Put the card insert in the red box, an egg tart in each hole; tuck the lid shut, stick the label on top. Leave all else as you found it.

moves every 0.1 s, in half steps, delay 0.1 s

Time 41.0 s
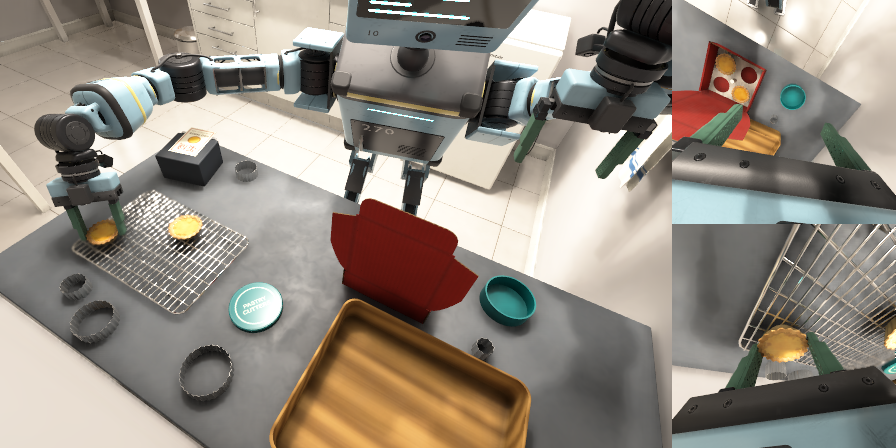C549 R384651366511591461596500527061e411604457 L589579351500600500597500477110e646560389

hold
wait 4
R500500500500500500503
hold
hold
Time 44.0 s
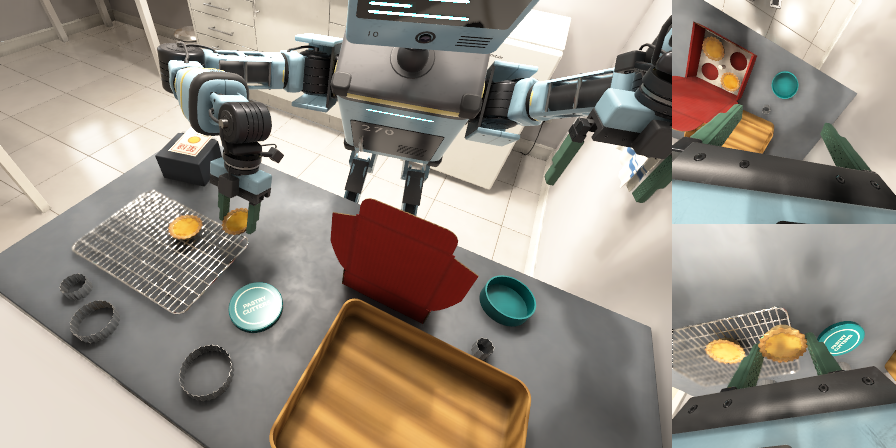C549 R460638367484595474587501451059e420591440 L596579339500600500597500477110e644560388

R624496487497530495500e565480419
R622496486497532497500e578476418
R621494482496534499500e594476417
R618494479497538503500e607478420
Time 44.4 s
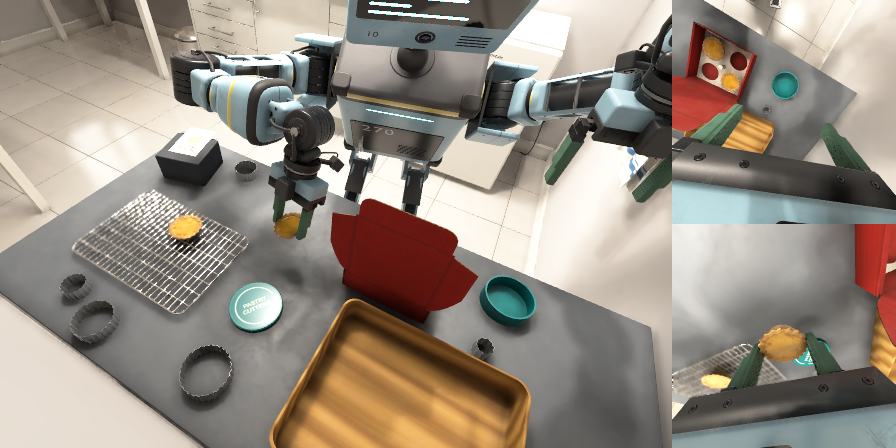C549 R487637364481595476574497433059e435587422 L596579339500600500597500477110e644560388

R618494477499540504500e620480425
R617490473498540509500
R612490470497540513500
R601498468497538513500e647482462
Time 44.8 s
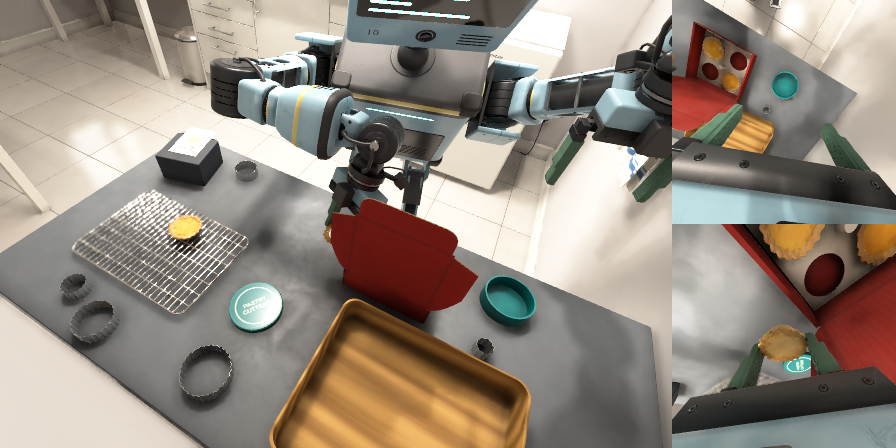C549 R512635359471594481551499414059e461583406 L596579339500600500597500477110e645560388

R583504466495532514500e633482479
R545516465496520509500e588502488
R508528465497508503500e537516491
R490526476
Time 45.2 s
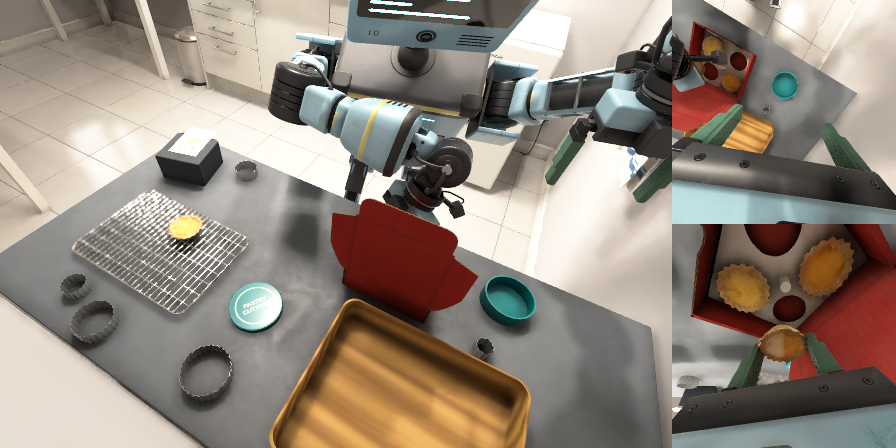C549 R530636353458590487530501405059e488581401 L597579339500600500597500477110e645560388

R493510489
R500502498500500500500
hold
hold
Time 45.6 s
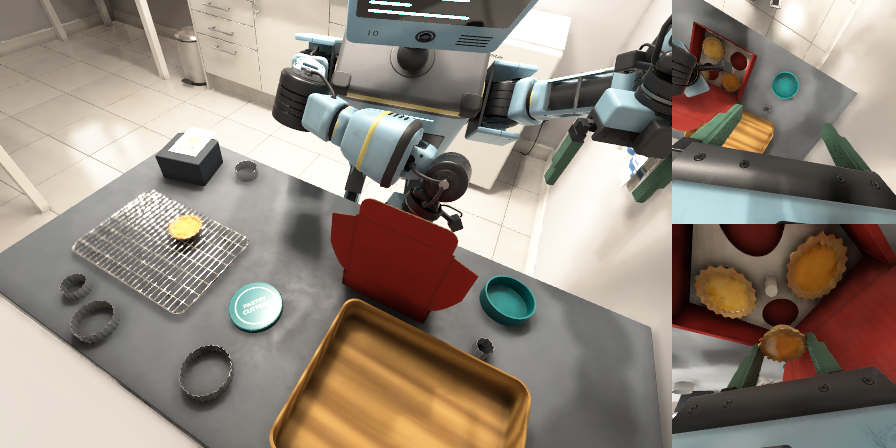C549 R529640349458590487529500404059e489583400 L596579339500600500597500477110e645560388

hold
R496514501
R494530501
R496544501
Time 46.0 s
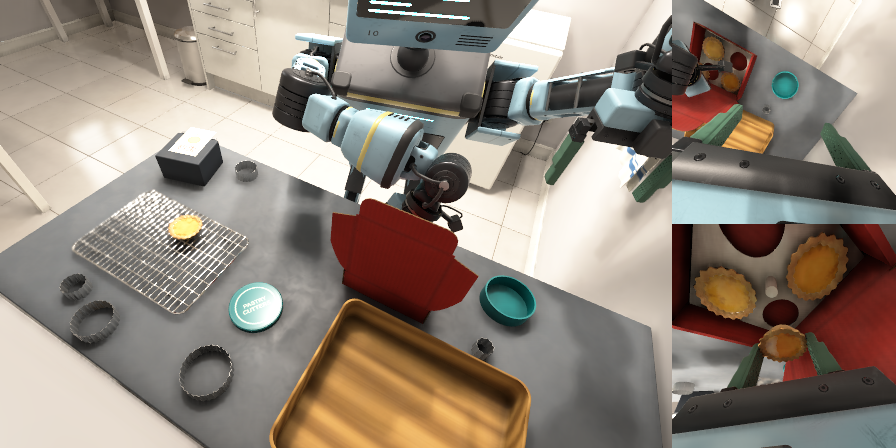C549 R528641349458590487529500404059e489584400 L596579339500600500597500477110e645560388

R498546500
R500546500
R500540498500500500518
R500524500
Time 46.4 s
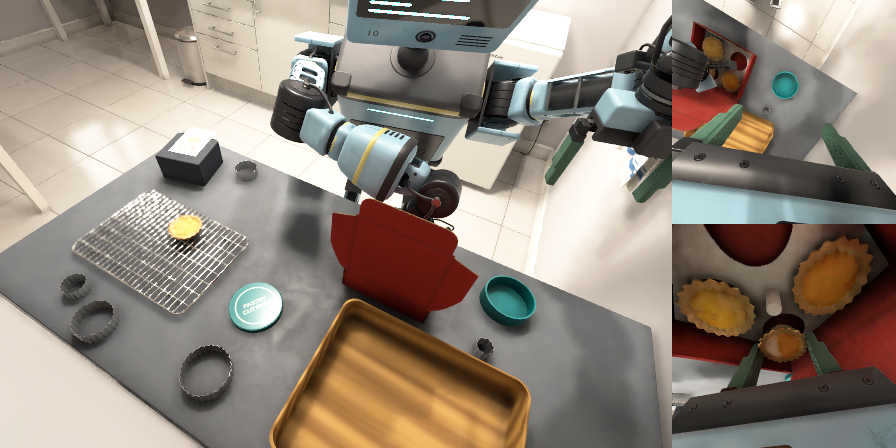C549 R528651350458590487529500404059e488589399 L596579339500600500597500477110e645560388

hold
hold
R500502500
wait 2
R500470500
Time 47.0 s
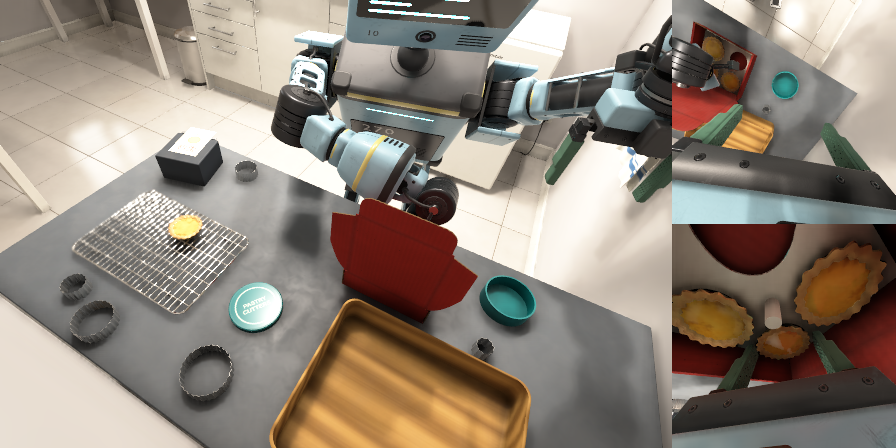C549 R528654350458590487529500404077e488591398 L596579339500600500597500477110e645560388

R501440504e500462508
R508420517
R510424533501498498521
R478448548508486492500
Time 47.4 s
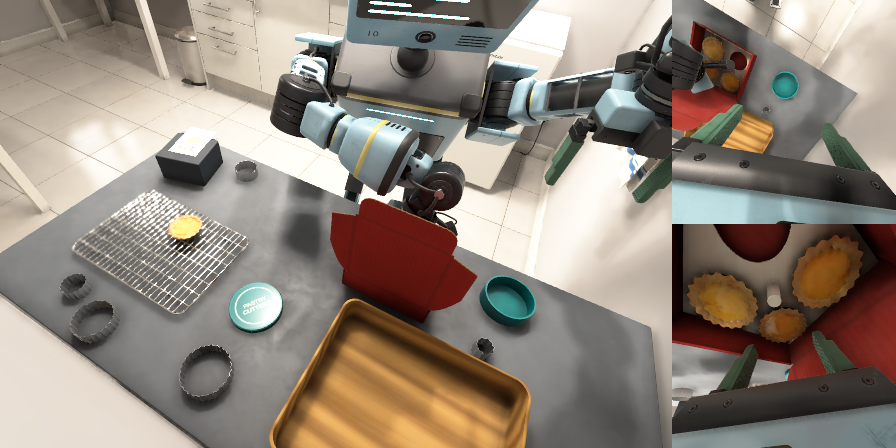C549 R529643351458590487529500404077e488585400 L596579339500600500597500477110e644560388

R439474555515476486500
R409492552518470481500e368492535
R398502546520466479500
R395506541518468479500
